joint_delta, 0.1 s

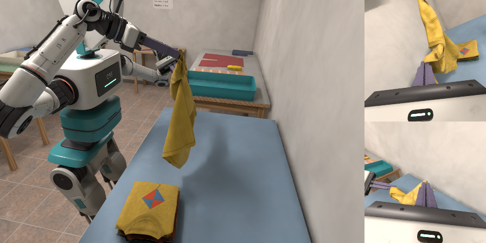R joints 122 63 -67 117 96 -69 35, 466 -156 526, 76 50 -41, 54 -84 -4, 2. L joints 49 44 -21 138 66 -69 -5, 458 67 363, 63 -71 -30, -75 -48 -44, 2. Torso joints 357. Base. Camera 639 -863 691, -17 86 -49, 98 21 3

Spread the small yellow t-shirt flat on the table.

R458551510521525550440499 L610485465476525418509498
